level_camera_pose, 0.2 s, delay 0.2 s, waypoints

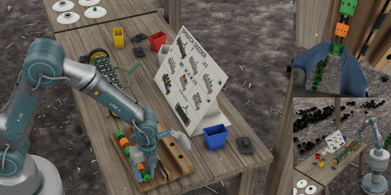R -45 1150 936, 0 100 0, 91 0 41, 30. Base. Camera 1196, -3 64 76, 100 5 0
R489787484500600500591500541030 B500500500

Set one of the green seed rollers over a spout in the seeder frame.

R489775484500600501591500541027
